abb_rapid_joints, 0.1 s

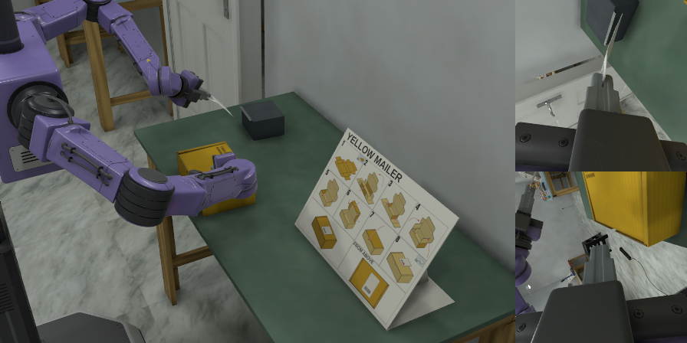R joints 69 70 83 104 -14 -49 5, 468 -163 173, 10 90 -43, -5 -43 -90, 0. L joints 98 30 62 112 -110 -109 48, 569 159 217, 74 39 -55, -60 2 -80, 0. Torso joints 787. Base. Camera -39 -1449 1091, 36 75 -56, 90 -44 -1
T_ROB_R: MoveAbsJ [69.2,70.1,83.3,103.7,-14.0,-49.1,5.3], vmax, fine, tool0;
T_ROB_R: g_MoveTo 0.0;
T_ROB_L: MoveAbsJ [98.1,30.4,61.5,111.5,-110.1,-109.4,48.2], vmax, fine, tool0;
T_ROB_L: g_MoveTo 0.2;
Set_torso [786.8];
Set_base [0.0,0.0,0.0];

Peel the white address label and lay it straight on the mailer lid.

T_ROB_R: MoveAbsJ [78.6,61.9,79.7,99.0,-29.8,-55.6,13.0], vmax, fine, tool0;
T_ROB_L: MoveAbsJ [94.3,18.3,62.9,108.4,-104.2,-120.0,60.7], vmax, fine, tool0;
T_ROB_L: g_MoveTo 0.0;
Set_torso [787.9];
